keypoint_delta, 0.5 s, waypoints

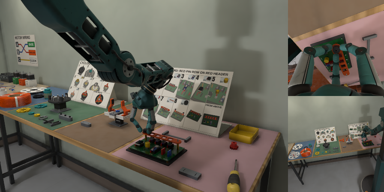R 2 350 870, 1 100 0, 100 -1 7, 25, tips 0 -21 152, 18 10 152, -18 10 152. Base. Camera 414, 0 24 97, 100 2 0

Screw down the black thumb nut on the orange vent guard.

R501502501519499505477500494t500508497i491495496m510494496 B500500500
